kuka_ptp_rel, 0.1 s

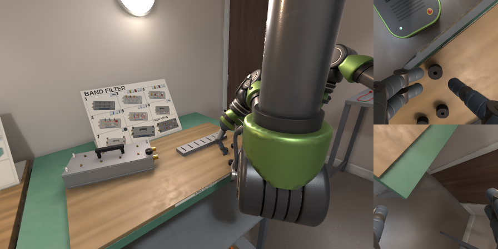R joints 5 -24 139 16 -108 25, 394 -221 146, 67 -7 -74, 62 -48 62, 126, tips 0 -75 146, 12 74 147, -12 74 147. L joints -39 -8 115 -42 -107 -96, 372 75 71, 0 0 -100, 53 85 0, 32, tips 0 25 146, 12 -24 146, -12 -24 146. Torso joints 743. Base. Camera -70 411 404, 86 -34 -38, -39 -92 -6

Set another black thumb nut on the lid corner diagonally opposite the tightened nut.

L: PTP_REL {A1 -0.07, A2 -0.07, A3 -0.81, A4 0.18, A5 0.61, A6 0.66}
L: GRIP(32.2)
